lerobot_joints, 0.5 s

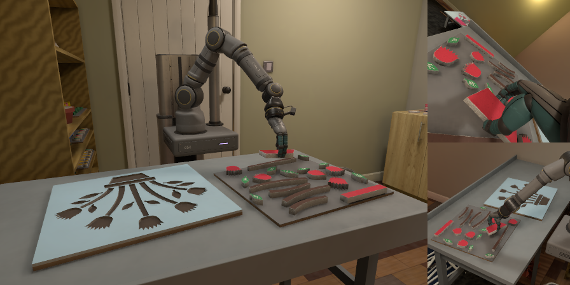R joints -51 26 -13 112 -51 34 101, 455 214 74, 0 0 -100, 94 -34 0, 44, tips 13 12 104, 18 68 105, 4 69 105. Torso joints 523. Base. Camera 1215 -286 329, -92 31 -24, 33 94 -2
{"j1.pos": -50.9, "j2.pos": 25.5, "j3.pos": -13.3, "j4.pos": 112.2, "j5.pos": -50.7, "j6.pos": 33.6, "j7.pos": 100.8, "grip.pos": 55, "thumb_x.pos": 12.9, "thumb_y.pos": 12.0, "thumb_z.pos": 104.3, "index_x.pos": 17.8, "index_y.pos": 68.3, "index_z.pos": 105.3, "middle_x.pos": 3.5, "middle_y.pos": 68.9, "middle_z.pos": 105.4, "t1.pos": 523.3, "forward.pos": 0.0, "left.pos": 0.0, "turn_left.pos": 0.0}

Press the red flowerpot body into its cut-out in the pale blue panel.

{"j1.pos": -50.2, "j2.pos": 22.8, "j3.pos": -18.5, "j4.pos": 117.4, "j5.pos": -45.5, "j6.pos": 43.2, "j7.pos": 113.7, "grip.pos": 35, "thumb_x.pos": 12.9, "thumb_y.pos": 16.0, "thumb_z.pos": 104.3, "index_x.pos": 17.8, "index_y.pos": 65.4, "index_z.pos": 105.3, "middle_x.pos": 3.6, "middle_y.pos": 66.9, "middle_z.pos": 105.4, "t1.pos": 523.3, "forward.pos": 0.1, "left.pos": 0.1, "turn_left.pos": 0.0}
